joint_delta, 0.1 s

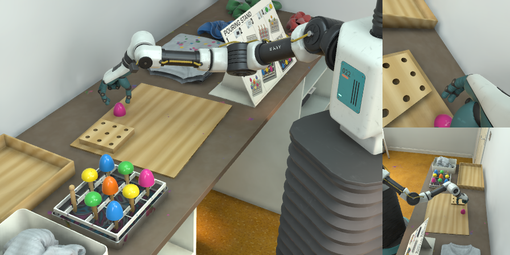R joints 22 55 70 42 -65 13, 469 -659 91, -5 0 -100, 88 -48 -5, 52, tips 15 13 124, 24 80 126, 7 81 125, -10 40 66, -22 39 59. Torso joints 340. Base. Camera 921 855 1025, -36 -75 -56, -90 43 0

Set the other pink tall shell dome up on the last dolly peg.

R494517431535574478501t500500500i500501500m500500500r500500500l500500500 B500500500
